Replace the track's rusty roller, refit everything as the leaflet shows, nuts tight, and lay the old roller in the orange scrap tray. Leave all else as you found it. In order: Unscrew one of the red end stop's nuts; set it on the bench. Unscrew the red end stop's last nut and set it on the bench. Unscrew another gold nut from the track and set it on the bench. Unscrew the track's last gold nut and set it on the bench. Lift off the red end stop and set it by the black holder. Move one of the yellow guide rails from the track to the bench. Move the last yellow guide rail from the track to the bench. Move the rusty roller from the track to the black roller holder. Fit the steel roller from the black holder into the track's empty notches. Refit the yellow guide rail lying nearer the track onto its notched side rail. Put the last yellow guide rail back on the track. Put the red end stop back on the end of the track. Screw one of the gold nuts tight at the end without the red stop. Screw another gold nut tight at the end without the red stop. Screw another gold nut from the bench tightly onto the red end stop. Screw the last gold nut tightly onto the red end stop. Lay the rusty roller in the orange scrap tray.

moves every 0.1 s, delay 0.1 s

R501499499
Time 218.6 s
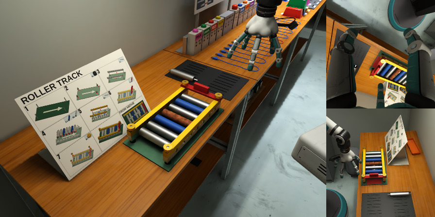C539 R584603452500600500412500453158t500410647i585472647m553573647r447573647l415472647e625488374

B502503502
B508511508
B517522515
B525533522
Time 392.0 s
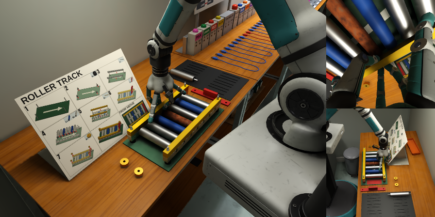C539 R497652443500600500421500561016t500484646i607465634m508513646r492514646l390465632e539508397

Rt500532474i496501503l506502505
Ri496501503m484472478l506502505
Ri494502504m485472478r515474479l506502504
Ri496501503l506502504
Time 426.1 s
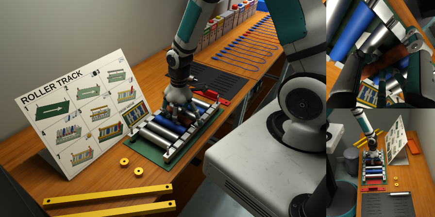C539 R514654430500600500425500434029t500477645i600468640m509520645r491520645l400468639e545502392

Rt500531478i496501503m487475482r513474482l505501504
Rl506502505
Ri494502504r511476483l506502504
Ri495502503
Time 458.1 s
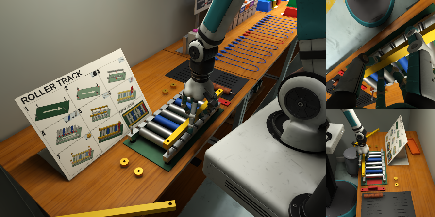C539 R530642418500600501422500562017t500485646i589471645m510514645r491514645l411471645e559490378

hold
hold
hold
hold
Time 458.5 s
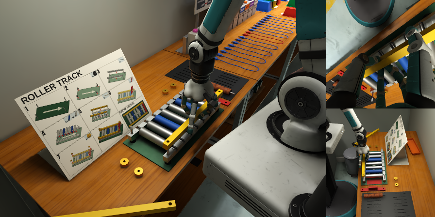C539 R530642418500600501422500562017t500485646i589471645m510514645r491514645l411471645e559491378

hold
R501501499
R501503499
R501504499
R501503500
Rm496472482r504471481
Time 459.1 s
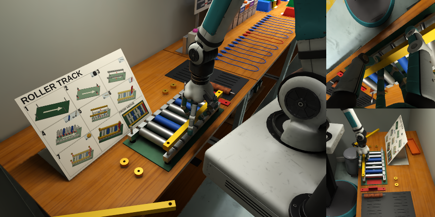C539 R530644418501600501421500562017t500485646i589471645m510514645r491514645l411471645e558491379

R502500499
hold
hold
hold
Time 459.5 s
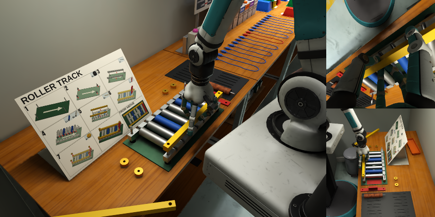C539 R530645418500600501421499562017t500485646i589471645m510514645r491514645l411471645e558491379

hold
hold
R502499499
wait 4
Rm497472483r503470482
hold
hold
R502502499
R502504499
hold
hold
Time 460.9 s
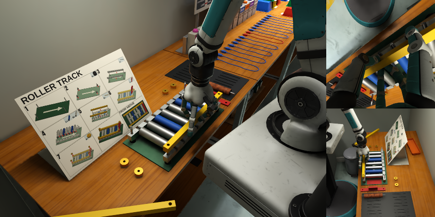C539 R530646418500600501421500562017t500485646i589471645m510514645r491514646l411471645e557492380

hold
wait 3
R502501500
R502503500
R501504500
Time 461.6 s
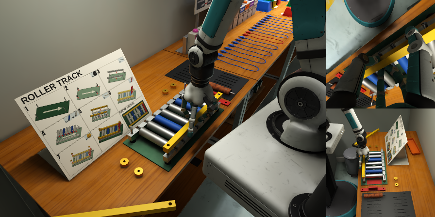C539 R530646418500600501421500562017t500485646i589471645m510514645r491514646l411471645e557492381

R501504499
hold
hold
R502499500
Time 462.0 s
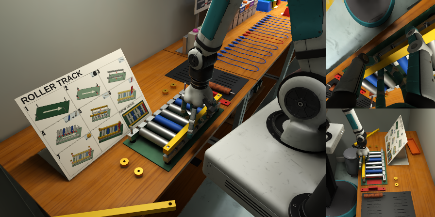C539 R530648418501600501421500562017t500485646i589471645m510513645r491514646l411471645e556493382

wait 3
Rm498472483r502470482
hold
hold
R501501499
R501503499
R502503500
R502503500
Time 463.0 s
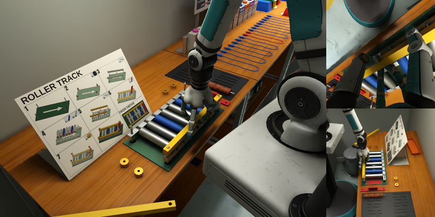C539 R530649418501600501421500562017t500485646i589471645m510513645r491514646l411471645e555494383

hold
hold
hold
R501501499
R501503499
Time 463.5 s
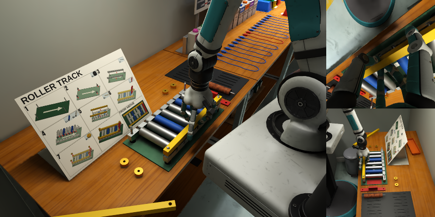C539 R530650418500600501421500562017t500485646i589471645m510513645r491514646l411471645e554494384

R502505499
R502504500
R502502500
hold
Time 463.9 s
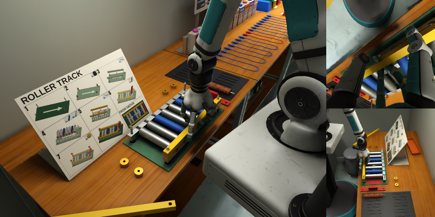C539 R530652418501600501421500562017t500485646i589471645m510513645r491514646l411471645e553495386

hold
R501500499t500527481m496479487r503476486
Rt500510495m499493497r502492497
Rt500499500m501500500r499500500
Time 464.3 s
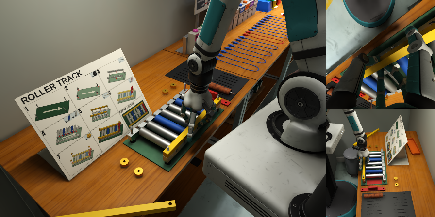C539 R530652418500600501421500562017t500484646i589471645m510514645r491514646l411471645e553495386

Rm501500500r499500500
Rm501500500r499500500
Rt500500499m501501500r499500500
Rt500497499i503499499m503503500r497502499l497499499
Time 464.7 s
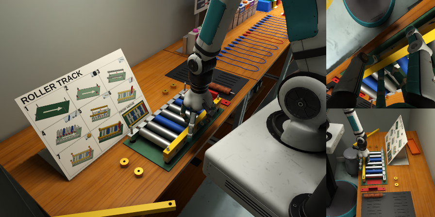C539 R530652418501600501422500562020t500482647i589471645m510515645r490516646l411471645e553495386

Rt500492500i510497495m506507501r494506500l490497495
Rt500489500i513496492m508509501r492508500l487496493
R501499500t500493501i516495489m509510502r494506501l487496492
Rt500498500i514496489r498502501l488496492
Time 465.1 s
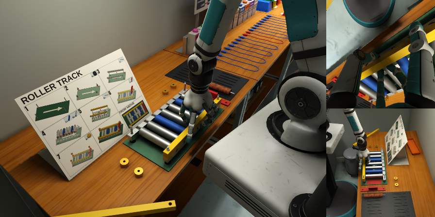C539 R530652418501600501422500562040t500472646i601467638m517523646r484522646l400467639e553495386

Ri511497492m500501501l490497492
Ri506498495m497497500l492497493
Ri503499497l495498495
Rl496499497
